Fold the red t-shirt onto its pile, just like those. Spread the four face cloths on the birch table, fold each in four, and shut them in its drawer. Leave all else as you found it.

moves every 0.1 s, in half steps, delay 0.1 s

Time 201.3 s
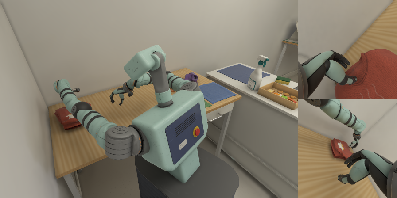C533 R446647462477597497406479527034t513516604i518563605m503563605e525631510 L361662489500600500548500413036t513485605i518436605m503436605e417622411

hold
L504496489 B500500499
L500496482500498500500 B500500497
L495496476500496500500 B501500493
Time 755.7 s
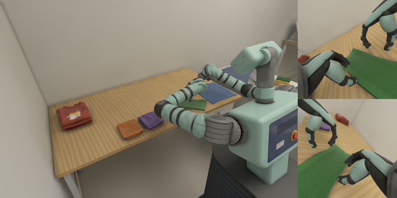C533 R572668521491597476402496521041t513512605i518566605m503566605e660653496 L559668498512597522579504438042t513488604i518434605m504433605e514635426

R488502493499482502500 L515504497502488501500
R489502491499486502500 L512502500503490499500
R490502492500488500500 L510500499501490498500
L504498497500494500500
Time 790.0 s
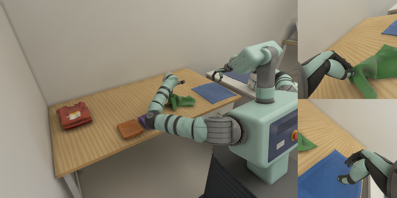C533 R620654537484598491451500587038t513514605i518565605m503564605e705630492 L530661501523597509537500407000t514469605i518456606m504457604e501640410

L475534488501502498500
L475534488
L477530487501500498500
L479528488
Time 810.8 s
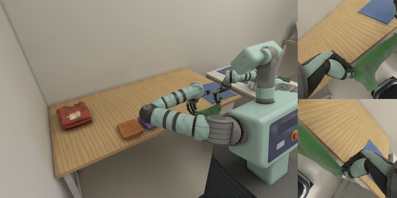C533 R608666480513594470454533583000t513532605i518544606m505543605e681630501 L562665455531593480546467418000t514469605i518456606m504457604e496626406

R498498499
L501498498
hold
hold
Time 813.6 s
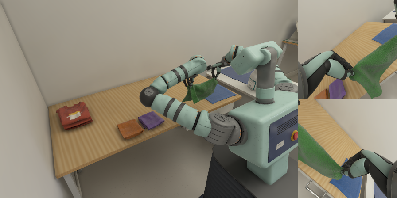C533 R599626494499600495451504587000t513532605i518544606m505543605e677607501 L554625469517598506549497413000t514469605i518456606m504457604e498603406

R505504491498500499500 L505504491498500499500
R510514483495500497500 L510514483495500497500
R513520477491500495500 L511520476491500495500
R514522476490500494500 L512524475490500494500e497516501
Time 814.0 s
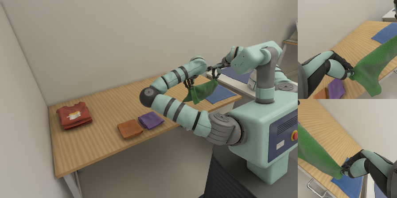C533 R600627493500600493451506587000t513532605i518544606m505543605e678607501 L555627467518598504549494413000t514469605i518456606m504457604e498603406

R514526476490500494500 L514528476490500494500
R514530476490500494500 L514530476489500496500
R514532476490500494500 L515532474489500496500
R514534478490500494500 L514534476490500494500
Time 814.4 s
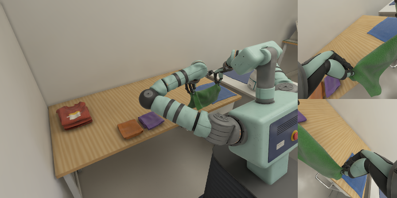C533 R603634487504599486451515586000t513532605i518544606m505543605e679608501 L558634462522597496549485414000t514469605i518456606m504457604e497605406

R512538479491500495500e503530504 L510538478490500494500
R511542481491500495500e498538503 L508540482491500495500
R509544484491500495500e501536503 L509546484491500495500
R506548490491500495500 L507548488491500495500
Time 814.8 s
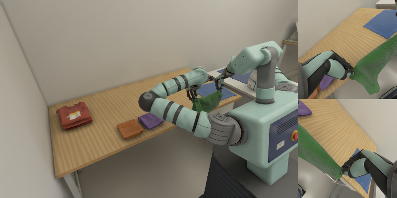C533 R606643483508597478452523585000t513532605i518544606m505543605e680614501 L560643457526596489548477415000t514469605i518456606m504457604e496609405

R505552491493500496500 L505552491493500496500e498550503
R505556491495500497500 L505558491495500497500
R504560493495500497500 L504560493495500497500
R503560495495500497500 L503558495495500497500
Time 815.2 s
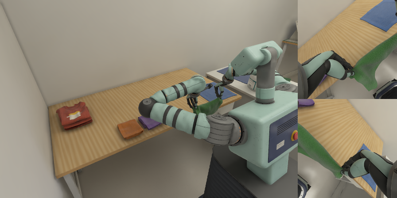C533 R608657481511595472453530583000t513532605i518544606m505543605e682624501 L562657455529594483547470417000t514469605i518456606m504457604e496621406

R497556501497500498500e498558495 L499556502497500498500
R491550511497500496500e494558494 L492550510497500498500
R484542528 L484542525
R476534544499498497500 L476534544
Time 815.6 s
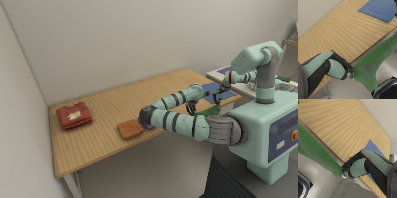C533 R607669482513594470454533582000t513532605i518544606m505543605e681633500 L561669456531593480547467418000t514469605i518456606m504457604e496629405

R475524545499500497500 L471526552500502500500e510540506
R478514540500504500500 L472516555501506503500e512532511
R481508538500506504500 L473508556502512505500e515522518
R484506537499510506500 L474502559504516509500e520516522
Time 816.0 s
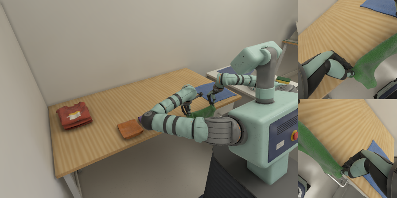C533 R601675491515594468455535582000t513532605i518544606m505543605e678640500 L555676467530593478545466417000t514469605i518456606m504457604e498637406

R487504532497512505500 L476502560503518511500e522516526
R488502530497512505500 L476502560503520511500
R489502528500512504500 L478500561505522512500
R490502526500512504500 L478498561506522510500
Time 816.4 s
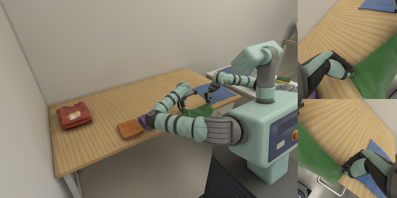C533 R598677499509593465460536585000t513532605i518544606m505543605e677643499 L549677480521595475535469411000t514469605i518456606m504457604e502640412

R492500523498514503500 L482498561504522509500
R493500521498514503500 L485498560504522509500
R494500519500514504500e492514498 L489496558504522509500
R495498518500514504500 L491496557504524509500
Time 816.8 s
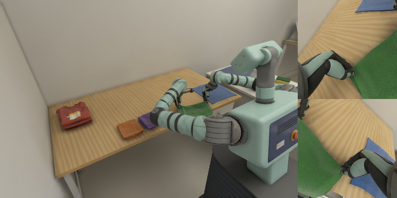C533 R596678505503593463468536588000t513532605i518544606m505543605e676644499 L544678494510596475522473406000t515469605i518456606m504457604e508641419

R496498516498514503500 L494496556505524507500
R498500512498512503500 L494494552507522508500
R499500511500512504500 L497496546507522508500
R498498508501512503500 L500496546506522506500
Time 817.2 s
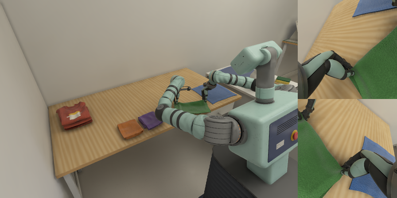C533 R594679509496592461477537590000t513532605i518544606m505543605e675645499 L542679507499597476506476403000t515469605i518456606m504457604e515641426

R499498506499512502500 L501496544506520506500
R499500506498512503500 L503496540506518506500
R499500506500512504500 L505498537506518506500
R500498504501510503500 L506498535506518506500
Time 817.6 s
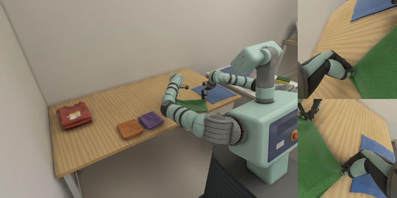C533 R594679511490592461484537592000t513532605i518544606m505543605e675645499 L542679517492598480492479403000t515469605i518456606m504458604e523639432

R499498502499510502500 L506498531504518505500
R499498502499510502500 L505496528504516505500
R499498502499510502500 L506496526505514503500
R500498500501508503500 L506496522505512503500
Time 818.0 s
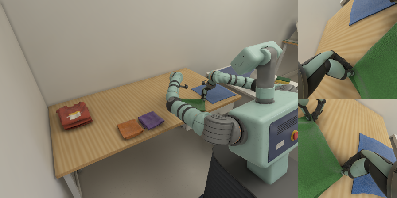C533 R593679513485591462491537592000t513532605i518543606m505543605e675645499 L543680525486598484480481404000t515469605i518456606m504458604e531636438

L505498512503508502500
R501496498500502500500 L502496501502504501500
hold
hold
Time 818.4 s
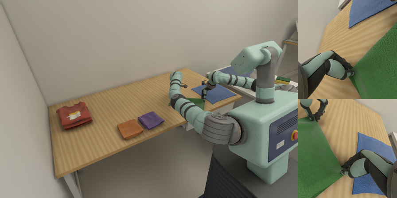C533 R593680513483591462494537593000t513532605i518543606m505543605e676645499 L544680529484598487473483405000t515469605i518456606m504458604e536634440

hold
hold
hold
R500496496 L500496491
hold
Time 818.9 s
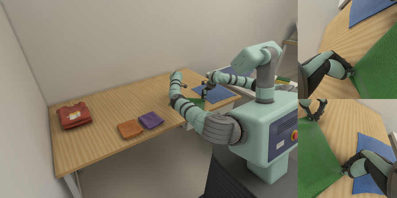C533 R593680513483591462494537593000t513532605i518543606m505543605e676645499 L543680529484598487474483405000t515469605i518456606m504458604e536634440

hold
hold
Rt505535480 L500494496t503466481
R501494498t503524488i498487493m499496496 L502492497t501477489i498515493m500501498
R500492500t501500498i499507499m499511500 Lt499499498i500493500m500487501
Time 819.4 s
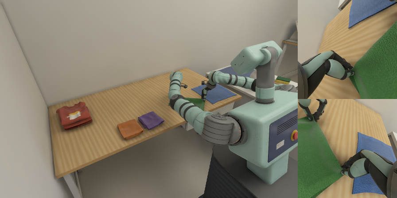C533 R593680513483591462494537593000t513532605i518543606m505543605e676645499 L543679529484598487474483405000t515469605i518456606m504458604e535635440

Rt500483500i500520500m498520501 L499494497t498516500i499481500m500479502
R500494500t499478500i498521500m499518500 L499494497t498520500i499481500m500482501
Ri498519500m499515500 L501494498t498520500i499482498m500486500
R501494498t500490500i498508500m500507500 L501494498t499509500i500492499m500494500
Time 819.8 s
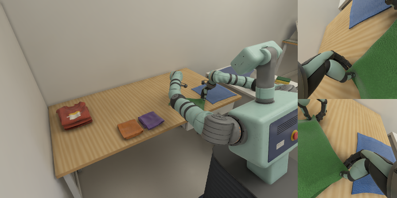C533 R594679514483591462494537593024t513522605i519558606m504559606e676645499 L544679529484598487473483405025t513479605i518442606m503440605e536634440

R500492500t500498500i499502500m500503500 L502492497t500502500
R500492500
L500494496i500501500
R501494498
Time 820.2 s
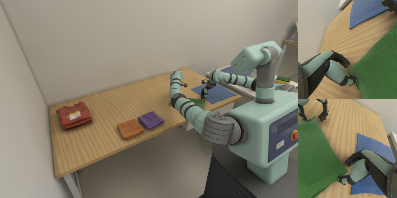C533 R594678514483591462494537593041t512513605i517566605m503566605e676644499 L544678530484598487473483405041t512487604i518434605m503434605e537633441

hold
L500496496
hold
hold
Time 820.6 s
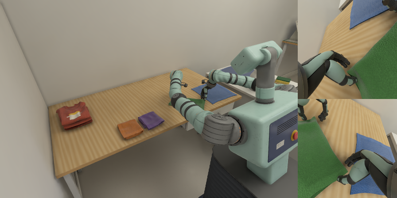C533 R594678514483591462494537593040t513513605i518566605m503566605e676644499 L544678530484598487474483405040t513487605i518434605m503434605e537633441

R498480499t500498500i500502500m500502500 L501478494t500503500i500497500m500497500
R498466499t500496500i500504500m500504500 L501462494t500506500i500494500m500494500
R498464499 L502462492
R498468499 L501468489
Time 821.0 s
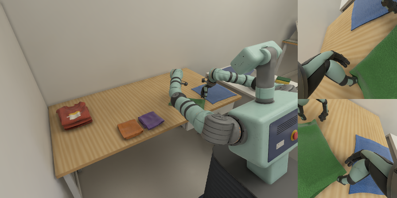C533 R594675514483591462495537593043t512512605i518567605m503567605e676642500 L544674530484598487474483405045t512489605i518432605m503432605e536631441

R497476501500498500500 L501474489500498500500
R496482503503496499500 L502482488
R495484504503496499500 L502484485501494498500
R495484504503494499500e488506500 L501484482500492496500
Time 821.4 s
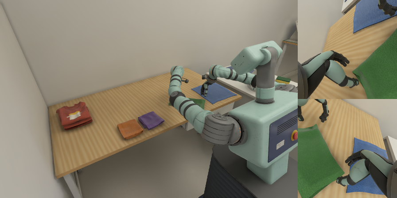C533 R593670515484591463493536593048t512509605i518570605m503570605e675638501 L544669528484598487474483405052t512493605i518429605m503429605e534630440

R494484503506490501500 L503486479501490494500
R493484505508488502500 L502486476501486494500
R493486505508484502500 L502486471502484492500
R492486507508482502500 L502486467505480491500
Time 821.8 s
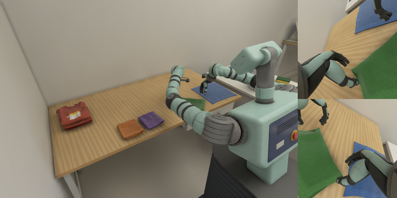C533 R592667517486593465487533593048t512509605i518570605m503570605e673639501 L545667525488598487482485403052t512493605i518429605m503428605e529632437

R490488506510480503500 L503488465505478491500
R489490508511476504500 L502490464503476490500
R489490508513474505500 L502490460504472489500
R489490508513474505500 L503492458507470488500
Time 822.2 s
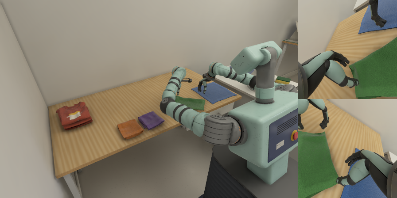C533 R590665519489595470471526592048t512509605i518570605m503570605e672641500 L546665518497599489498489401052t512493605i518429605m503428605e521635432

R488492509513472505500 L502492455507470488500
R488494509514472508500 L504492456509470489500
R488494509513472510500 L504494456509470489500
R490494510513470510500 L504496456509470489500
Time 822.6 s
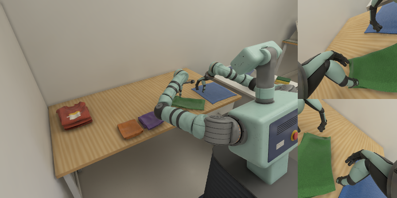C533 R587664522490597477451515586048t512509605i518570605m503570605e672645499 L547664509508600496520495402052t512493605i518429605m503428605e513638425

R491494509513472510500 L503496458509470491500
R492496507510474510500 L503496458509472491500
R492496507509476509500e494524490 L503496463509476491500
R493498505508478507500 L503498470507480495500
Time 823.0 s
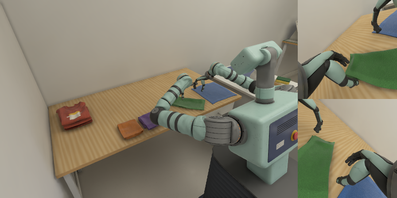C533 R585663525487598484432503574048t512509605i518570605m503570605e673649498 L548663500515599507542500409052t512493605i518429605m503428605e507641418

R496498503504488505500 L502498480504488497500
R500498500
hold
hold
